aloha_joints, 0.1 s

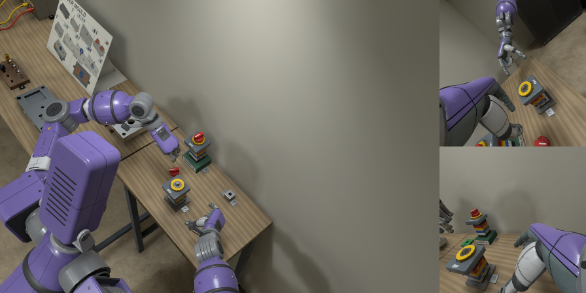R joints 147 69 -120 130 -113 27 -89, 485 -95 122, -2 72 -70, 100 2 0, 62, tips 15 -6 124, 15 99 126, 6 44 74, -10 40 66. L joints 127 53 -75 100 111 -72 -43, 526 134 174, 20 1 -98, -5 100 -1, 16, tips 15 -25 125, 15 -68 126, 7 -43 74, -10 -41 66. Torso joints 341. Base. Camera 52 -519 1310, 45 40 -80, 75 -66 9
[2.210, 0.916, -1.310, 1.739, 1.941, -1.254, -0.743, 0.16, 0.015, -0.025, 0.125, 0.015, -0.068, 0.126, 0.007, -0.043, 0.074, -0.010, -0.041, 0.066, 2.564, 1.198, -2.087, 2.265, -1.981, 0.463, -1.547, 0.65, 0.015, -0.006, 0.124, 0.015, 0.099, 0.126, 0.006, 0.044, 0.074, -0.010, 0.040, 0.066, 0.341, 0.000, 0.000, 0.000]

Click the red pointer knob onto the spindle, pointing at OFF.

[2.149, 0.975, -1.278, 1.790, 1.930, -1.202, -0.926, 0.16, 0.015, -0.026, 0.124, 0.015, -0.068, 0.126, 0.007, -0.044, 0.073, -0.010, -0.040, 0.066, 2.564, 1.198, -2.087, 2.265, -1.981, 0.464, -1.546, 0.65, 0.015, -0.006, 0.124, 0.014, 0.099, 0.126, 0.006, 0.044, 0.074, -0.010, 0.041, 0.066, 0.341, 0.000, 0.000, 0.000]
